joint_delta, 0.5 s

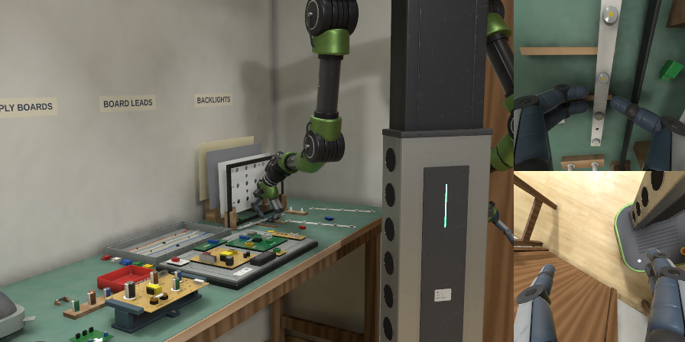R joints -16 -40 100 -35 -101 -63, 50 -292 764, -36 -9 -93, 17 97 -16, 126, tips 0 -75 146, 12 74 147, -12 74 147. L joints 9 2 79 -30 -46 -133, 517 338 788, 4 4 -100, 75 66 5, 27, tips 0 23 129, 12 -22 130, -12 -22 130. Torso joints 734. Base. Camera -1396 683 1267, 98 -16 -15, -16 -99 -2

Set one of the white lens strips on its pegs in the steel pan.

Ri500500500m500500500 L500500499499501501490t500497501i500508500m500506501 B500500500
